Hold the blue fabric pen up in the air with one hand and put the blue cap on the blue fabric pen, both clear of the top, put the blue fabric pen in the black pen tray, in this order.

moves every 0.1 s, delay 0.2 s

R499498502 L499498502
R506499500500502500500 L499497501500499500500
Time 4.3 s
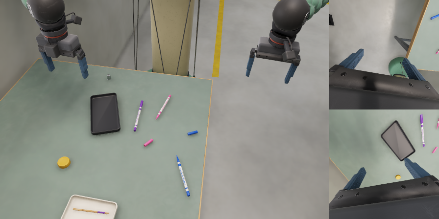C546 R420627413500600500596500473110e350560520 L578632416500600500404500528110e652582519

R516499498500505500500 L498496500500498500500
R529500495500509500500 L497495498500496500500
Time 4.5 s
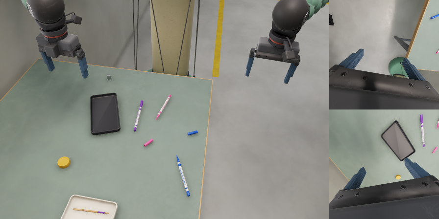C546 R422627413500600500596500471110e351561519 L578632416500600500404500527110e652582519

R539500492500512500500 L496493497500494500500
R548501490500515500500 L495492496499493500500
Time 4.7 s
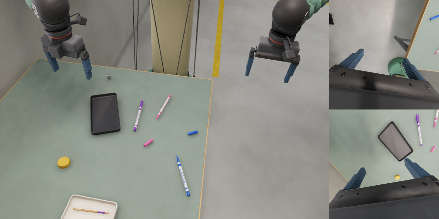C546 R427627412500600500594500466110e355561516 L578631415500600501403500524110e651583519

R554501489499517500500 L494491496499492500500
R554501490499517500500 L493491497500492500500
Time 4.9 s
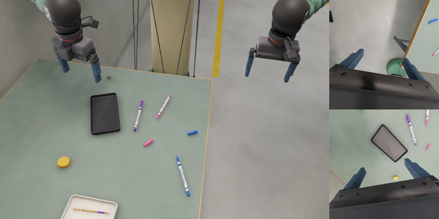C546 R440628408500600501588501453110e362562512 L577630414500600500402500518110e650583518

R555500490499517500460 L492490497500492500460
R554500489500517500460 L493490497500492500460
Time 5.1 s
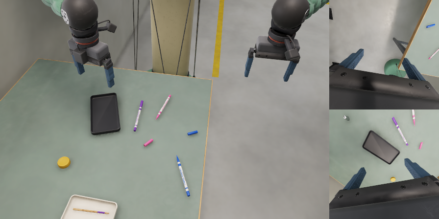C546 R449629406500600500583500444110e371563507 L575628413500600500401500513110e649584516

R554500489500517500460 L494491497500492500460
R556500489499517500460e560508481 L494491496500491500460
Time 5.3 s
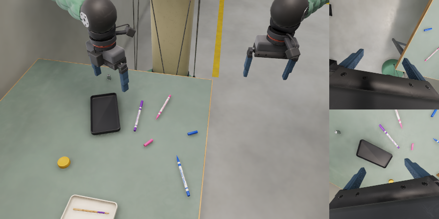C546 R461629404500600501575501434100e380564502 L574627412500600500400500507105e648585515

R555501489499517500460 L493491496500491500460
R555501490499517500474 L493491496500492499467
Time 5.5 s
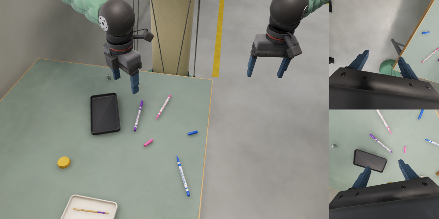C546 R473629401499600500566501425060e391565498 L573625411500600500400500501067e646586514

R554500490499517500500 L494491496500492499500
R555500489499516499500 L493491496499492500500
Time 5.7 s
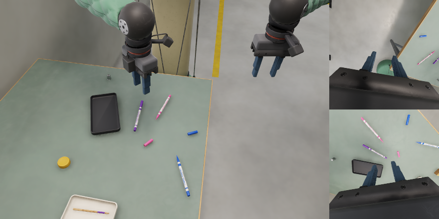C546 R485630398499600501556501417034e402566495 L572624410500600500400500495034e644587512

R555500489499514499500 L493491497499492500500
R551500491499511500500 L494491497500492500500
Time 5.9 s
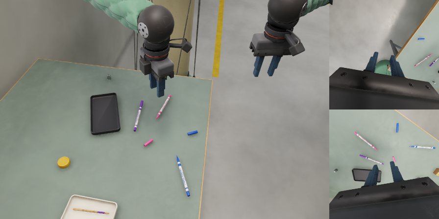C546 R500631394500600500543500410034e414565493 L570622408500600500401500487034e643587511

R544500492499507500500 L495492497500493500500
R532499494499504500500 L495493498500495500500
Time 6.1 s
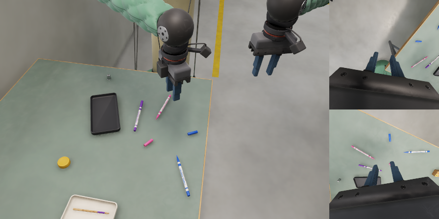C546 R508631393500600500537501407034e427564491 L569621407500600500402500483034e641588509

R522498497 L496494499500497500500
R511498499
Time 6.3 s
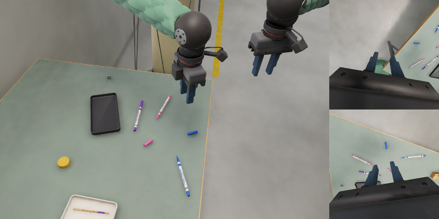C546 R517632390500600500534500406034e437563491 L568620406500600500402500478034e640588508

hold
R500498502
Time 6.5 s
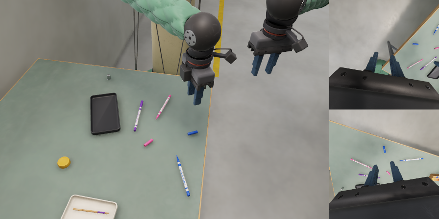C546 R519632390500600500534500406034e441562491 L568619406500600500403500478034e639589508

hold
hold
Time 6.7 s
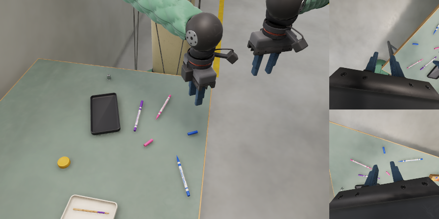C546 R519632390500600500534500406034e441562491 L568619406500600500403500478034e640589508

hold
hold
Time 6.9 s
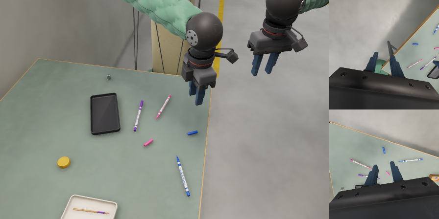C546 R519632390500600500534500406034e441562491 L568619406500600500403500478034e640589508

L498496503
hold
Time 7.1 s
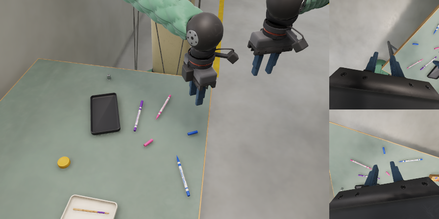C546 R519632390500600500534500406034e441562491 L568619406500600500403500478034e640588508

hold
hold
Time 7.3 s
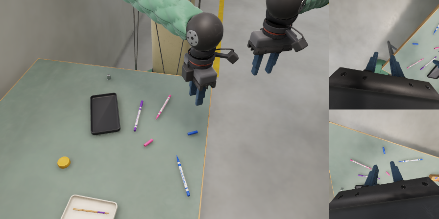C546 R519632390500600500534500406034e441562491 L568619407500600500402500478034e640588508

hold
R500501502e523505502 L500501501
R499507502e522510503 L500507501e495511496
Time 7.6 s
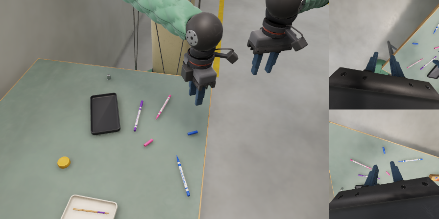C546 R519632390500600500534500406034e441562491 L568619407500600500402500478034e640588508

R499514502e521515502 L499514501e495518496
R499519501e521519502 L499520501e494523496
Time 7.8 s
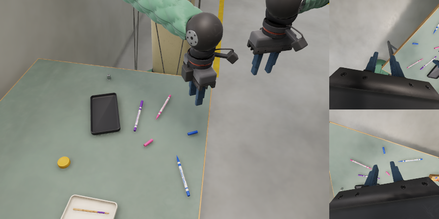C546 R519633390500600500534500406034e441565491 L568620407500600500403500478034e640590508

R499525502e522522502 L499525502e494526497
R499522502e521520502 L499522502e495524497
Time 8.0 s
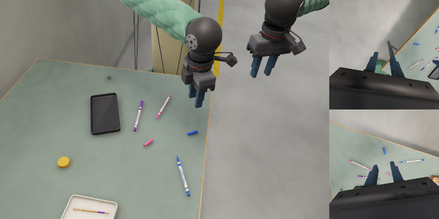C546 R519637390500600500534500406034e442569491 L568624407500600500403500478034e640594508

R499518502e520519502 L500518501e495523496
R499517503e520519501 L500517501e495523496
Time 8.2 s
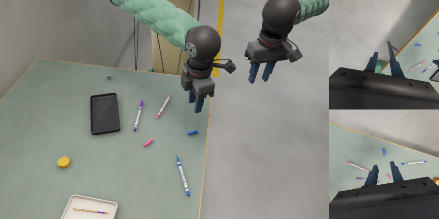C546 R519643390500600500534500406034e442574491 L568630407500600500403500478034e640599508

R499518503e520519502 L499518502e495523496
R499517502e520518501 L499517502e495523496
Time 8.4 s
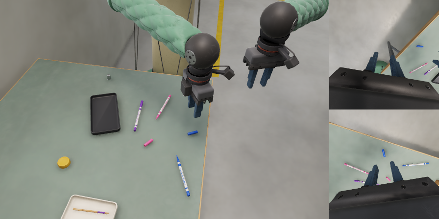C546 R519648390500600500534500406034e442578491 L568635406500600500403500478034e640603508

R499519502e520519501 L499518501e495524496
R499518501e520519501 L500518501e495524496
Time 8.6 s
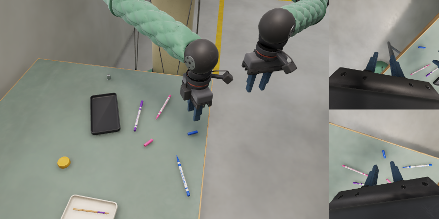C546 R519652390500600500534500406034e442582491 L568639407500600500403500478034e640608508

R499519502e520520502 L500520501e495524496
R499517502e519519502 L499518501e495523496
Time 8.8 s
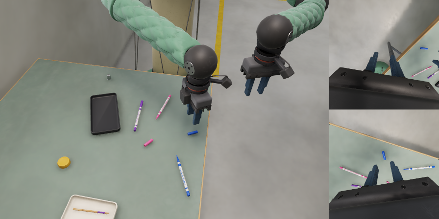C546 R519656390500600500534500406034e442587491 L568643407500600500403500478034e640612508

R499517502e519519502 L499517502e495523496
R499516502e519519501 L499515502e495523496
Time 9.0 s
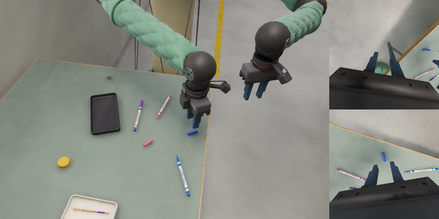C546 R519661390500600500534500406034e442591491 L568648406500600500403500478034e640616508

R499511502e517516501 L500511501e495521495
R499504502e516509501 L499504501
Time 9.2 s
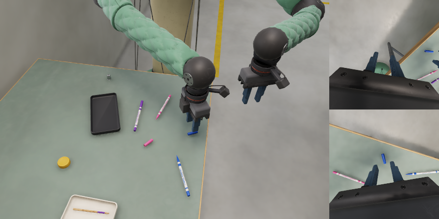C546 R519665390500600500534500406034e442596491 L568652407500600500403500478034e640621508

hold
hold
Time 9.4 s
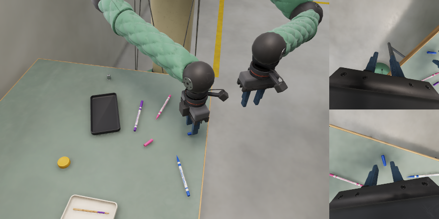C546 R519667390500600500534500406034e441598491 L568654407500600500403500478034e639624508

hold
L500499501
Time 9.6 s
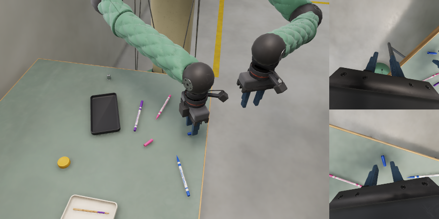C546 R519666390500600500534500406034e441598491 L568654407500600500403500478034e640623508

R500499501500500500494
R500504501
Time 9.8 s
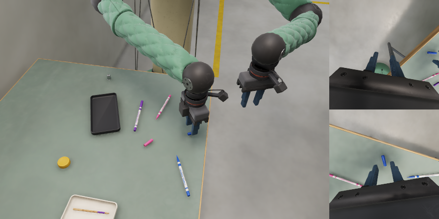C546 R519666390500600500534500406034e441598491 L568654407500600500403500478034e640623508

R500509502500500500485
R500511502
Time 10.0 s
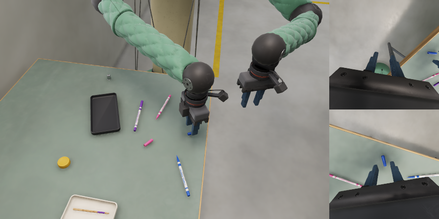C546 R519667390500600500534500406028e442598491 L568654407500600500403500478034e639623508

R500510502
R500508502
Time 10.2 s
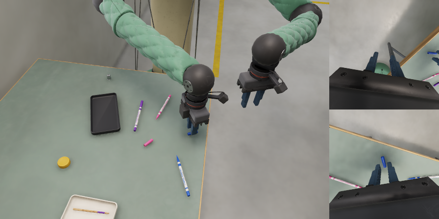C546 R520670390499600500534500406019e443599492 L568654407500600500403500478034e639623508

R499505502
R499501502
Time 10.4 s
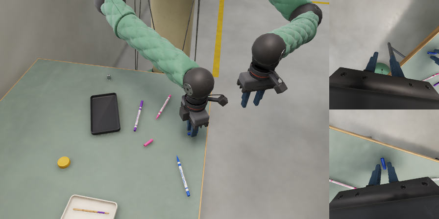C546 R520672390500600500534500406019e444600492 L568654407500600500403500478034e639623508

hold
R499498502500500499481
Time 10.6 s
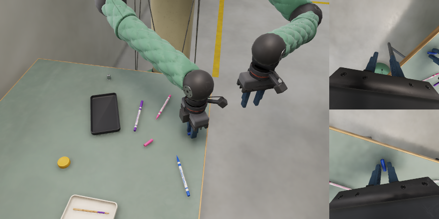C546 R520673390500600500534500406019e444600492 L568654407500600500403500478034e639623508

hold
R499499502
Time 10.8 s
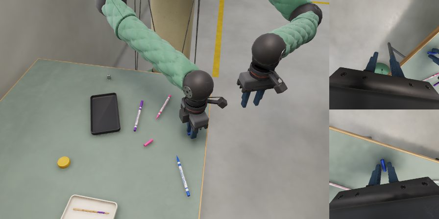C546 R520673390500600500534500406019e444601492 L568654407500600500403500478034e639623508

hold
hold
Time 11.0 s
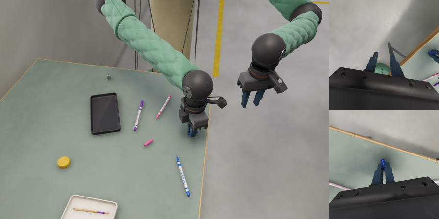C546 R520673390500600500534500406008e444601492 L568654407500600500403500478034e639623508

hold
R499488502
R499477502500501500500
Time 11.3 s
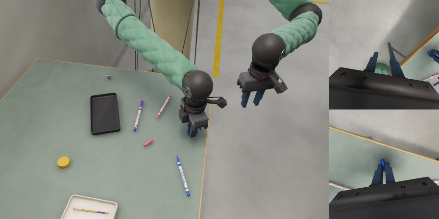C546 R520673390500600500534500406008e444601492 L568654407500600500403500478034e639623508

R493470503502505501500
R486471504505510502500
